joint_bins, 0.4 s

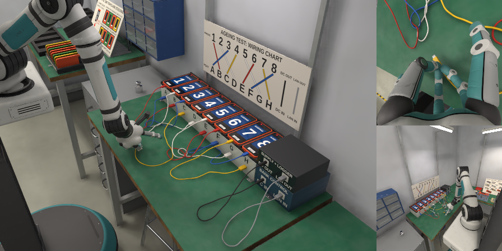R joints 50 46 123 71 41 17, 427 -192 36, 44 45 -78, -54 -56 -63, 2, tips 0 -7 143, 89 -29 145, 7 7 144, -7 7 145, -89 -29 145. Torso joints 737. Base. Camera 35 -1236 861, 43 71 -57, 85 -52 -1

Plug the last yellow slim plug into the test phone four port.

128 125 129 127 128 130 0 128 128 128 128 128 128 128 128 128 128 128 128 128 128 128 128 128 128 128
